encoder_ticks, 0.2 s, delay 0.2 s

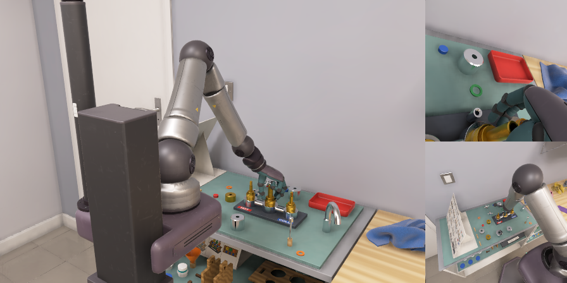R joints -23 50 -22 107 94 -12 -44, 564 -20 85, 0 -1 -100, 77 -64 0, 36, tips 15 20 125, 24 71 125, 6 70 125, -10 43 57, -22 41 51. Torso joints 737. Base. Camera -608 -609 724, 77 56 -32, 58 -81 -1
1781,2617,1801,3268,3119,1907,1544,36,15,20,125,24,71,125,6,70,125,-10,43,57,-22,41,51,737,0,0,2048

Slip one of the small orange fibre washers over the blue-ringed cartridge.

1786,2605,1808,3272,3135,1901,1521,42,15,18,125,24,75,125,6,75,125,-10,42,64,-22,40,57,737,0,0,2048
